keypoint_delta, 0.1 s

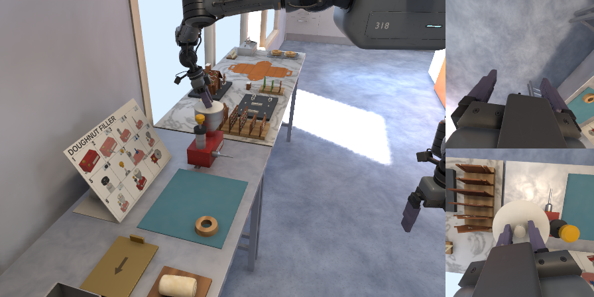R -58 596 1284, 37 93 -2, -5 -1 -100, 36. L 474 557 543, 0 100 0, -100 0 5, 94. Base. Camera 827, 0 54 84, 100 0 0

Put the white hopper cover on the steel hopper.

R495489500 L500500500 B500500500
